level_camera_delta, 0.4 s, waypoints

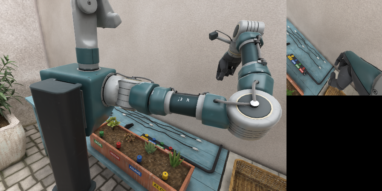R 352 178 625, -14 99 -6, 35 11 93, 14, tips 17 27 106, 17 67 108, 6 44 75, -10 40 66, -21 39 59. Base. Camera 690, 2 40 92, 100 -6 0

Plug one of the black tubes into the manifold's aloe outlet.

R491602594477511521500t500500500i500501500m500500499r500500500l500500500 B500500500
